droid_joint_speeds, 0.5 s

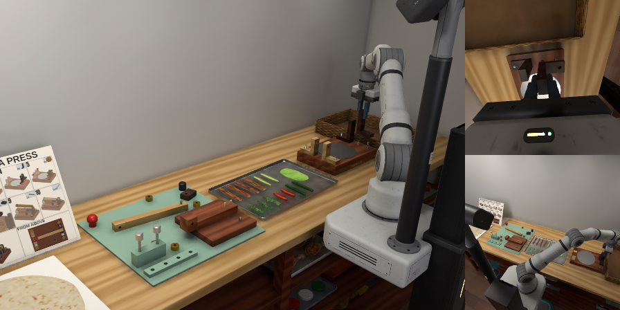R joints 49 50 59 0 71 -137, 516 -523 183, 0 0 -100, -100 3 0, 18. Torso joints 560. Base. Camera -616 1355 890, 66 -64 -40, -69 -73 4

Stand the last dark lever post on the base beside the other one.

[0.00, 0.02, 0.03, -0.01, -0.05, -0.04, 1.00, 0.000, 0.000, 0.000, 0.000]
